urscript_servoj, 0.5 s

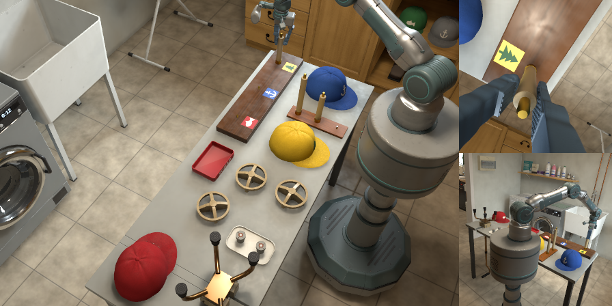R joints 10 64 61 1 56 52, 734 -125 158, -1 2 -100, 89 46 0, 24. Torso joints 323. Base. Camera -197 1198 1422, 41 -44 -80, -73 -68 0
servoj([0.1807, 1.1181, 1.0593, 0.0169, 0.9722, 0.9070])
rq_move(188)
set_torso([0.323])
set_base([0.000, 0.000, 0.0000])

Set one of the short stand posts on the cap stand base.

servoj([0.1959, 1.1109, 1.0743, 0.0026, 0.9612, 2.1189])
rq_move(254)
